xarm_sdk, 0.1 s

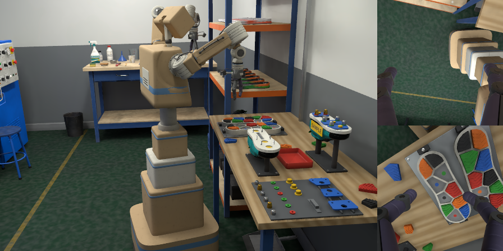R 346 -208 212, 0 0 -100, 69 72 0, 69, tips 0 -43 146, 0 42 147. L 286 373 384, 0 0 -100, 0 -100 0, 126, tips 0 75 146, 0 -74 147. Base. Camera -465 -1974 649, 27 91 -30, 96 -29 -2
right.set_servo_cartesian([346.4, -208.1, 212.0, 179.8, -0.1, 136.3])
right.set_gripper_position(464)
right.move_thumb(0.0, -43.3, 146.3)
right.move_index(0.0, 42.2, 146.7)
left.set_servo_cartesian([286.2, 372.9, 384.3, 179.9, 0.1, 0.0])
left.set_gripper_position(850)
left.move_thumb(0.0, 74.5, 146.0)
left.move_index(0.0, -74.0, 146.5)
base.move(0.0, 0.0, 0.0)

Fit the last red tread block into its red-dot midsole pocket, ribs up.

right.set_servo_cartesian([346.7, -206.6, 212.2, 179.8, -0.1, 136.3])
right.set_gripper_position(465)
right.move_thumb(0.0, -42.6, 146.5)
right.move_index(0.0, 42.6, 146.7)
left.set_servo_cartesian([286.5, 374.7, 383.6, 179.9, 0.1, 0.0])
base.move(-0.6, -5.0, 0.1)
